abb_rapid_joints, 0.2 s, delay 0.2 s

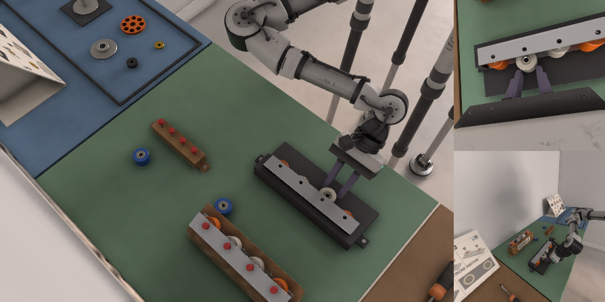R joints 18 80 -105 135 34 -97 -78, 579 292 34, 61 16 -78, 26 -97 1, 28. Torso joints 630. Base. Camera 990 577 986, -23 -45 -86, -86 51 -4
MoveAbsJ [17.8,79.5,-104.7,134.7,34.3,-96.6,-77.7], vmax, fine, tool0;
g_MoveTo 27.9;
Set_torso [629.8];
Set_base [0.0,0.0,0.0];

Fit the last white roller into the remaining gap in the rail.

MoveAbsJ [18.3,80.0,-104.1,132.3,34.8,-94.3,-79.7], vmax, fine, tool0;
g_MoveTo 27.8;
Set_base [-0.1,0.2,0.0];
